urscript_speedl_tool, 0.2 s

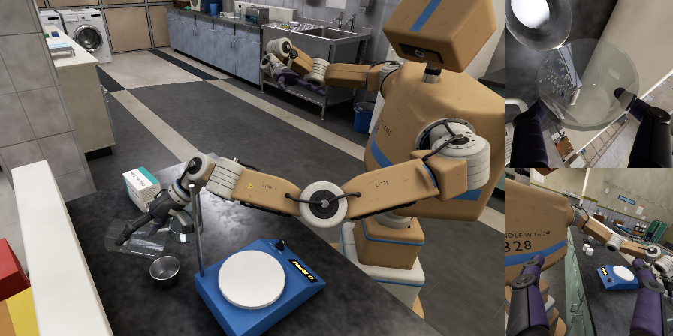R 160 321 933, 36 7 -93, -90 -23 -37, 126, tips 0 -74 146, 0 74 147. L -272 539 517, -72 66 -23, -29 -58 -76, 74, tips 0 46 145, 0 -45 146. Camera 659, 1 55 84, 100 -1 0

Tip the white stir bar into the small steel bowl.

speedl(in_tool([0.000, 0.000, 0.000, 0.00, 0.00, 0.00]), a=5) # right
rq_move(0) # right
set_thumb([0.000, 0.000, 0.000]) # right
set_index([0.000, 0.000, 0.000]) # right
speedl(in_tool([0.045, -0.029, 0.023, 0.07, 0.06, -0.15]), a=5) # left
rq_move(134) # left
set_thumb([0.000, 0.000, 0.000]) # left
set_index([0.000, 0.000, 0.000]) # left
